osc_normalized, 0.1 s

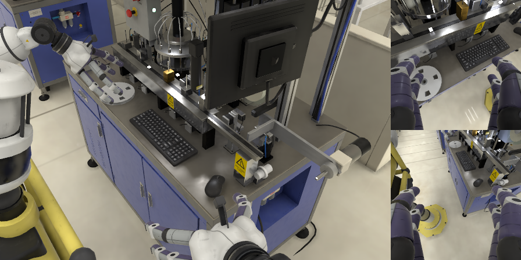R 424 -260 299, 21 78 -59, 96 -26 -1, 202, tips 29 -117 235, 29 116 235, -29 116 235, -29 -116 235. L 628 596 186, 59 -37 -72, -49 -87 4, 202, tips 29 117 235, 29 -117 235, -29 -117 234, -29 117 235. Camera 105 -643 1048, 46 59 -66, 79 -61 1

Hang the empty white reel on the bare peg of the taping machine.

[0.002, -0.037, -0.004, 0.000, 0.000, 0.000, -1.00, 0.000, 0.000, 0.000, 0.000, 0.000, 0.000, 0.000, 0.000, 0.000, 0.000, 0.000, 0.000, 0.027, 0.112, -0.066, 0.004, 0.020, 0.101, -1.00, 0.000, 0.000, 0.000, 0.000, 0.000, 0.000, 0.000, 0.000, 0.000, 0.000, 0.000, 0.000]
